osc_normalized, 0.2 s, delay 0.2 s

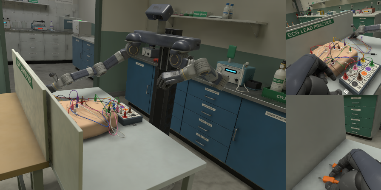R 725 -444 14, 70 9 -71, 13 -99 0, 1, tips 16 35 124, 16 57 125, 6 44 66, -10 41 58, -21 41 53. L 416 324 259, -18 -50 -85, -75 63 -21, 11, tips 15 -28 125, 15 -65 126, 7 -43 74, -10 -41 66, -21 -39 60. Base. Camera 1359 940 590, -74 -58 -33, -64 76 10

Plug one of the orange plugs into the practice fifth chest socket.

[-0.070, 0.062, 0.244, 0.006, 0.019, 0.026, 1.00, 0.000, 0.000, 0.000, 0.000, 0.000, 0.000, 0.000, 0.007, -0.002, -0.006, 0.007, -0.009, -0.002, 0.006, -0.004, 0.000, 0.000, 0.000, 0.000, 0.000, 0.000, 0.77, 0.000, 0.000, 0.000, 0.000, 0.000, 0.000, 0.000, 0.000, 0.000, 0.000, 0.000, 0.000, 0.000, 0.000, 0.000, 0.000, 0.000, 0.000]
